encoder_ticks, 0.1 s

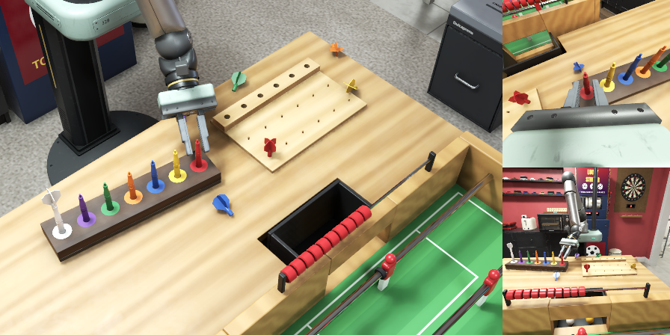R joints 23 41 18 124 31 -46 -23, 614 -133 77, 74 -38 -55, -45 -90 1, 24. Torso joints 517. Base. Camera 1377 -716 1130, -47 45 -76, 68 73 1
2305,2520,2255,3454,2396,1521,1784,24,517,0,0,2048

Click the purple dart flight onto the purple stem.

2303,2497,2257,3470,2408,1527,1784,24,517,0,0,2048
